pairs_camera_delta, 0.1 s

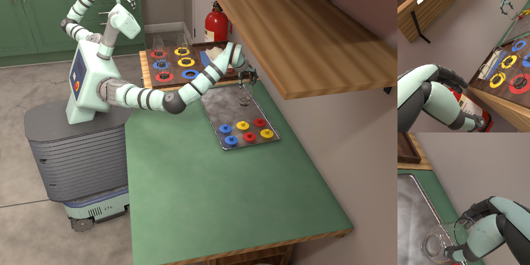R 203 -206 1457, 0 76 65, 84 -36 41, 41, tips 13 10 104, 18 63 105, 4 64 105. L -390 -683 1902, 42 75 52, -88 19 43, 52, tips 13 -7 105, 18 -71 106, 4 -72 106. Base. Camera 943, 0 -76 -65

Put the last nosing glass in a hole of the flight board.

R: position x=-25 y=-23 z=+8 grip=-15 thumb thumb_x=+1 thumb_y=+15 thumb_z=-2 index index_x=-1 index_y=-10 index_z=-2 middle middle_x=+0 middle_y=-5 middle_z=-1 | L: position x=+0 y=+0 z=+0 rotation rx=-0.1 ry=+0.0 rz=+0.0 grip=+1 thumb thumb_x=+0 thumb_y=+0 thumb_z=+0 index index_x=+0 index_y=+0 index_z=+0 middle middle_x=+0 middle_y=+0 middle_z=+0 | base forward=+0 left=+0 turn_left=+0.0
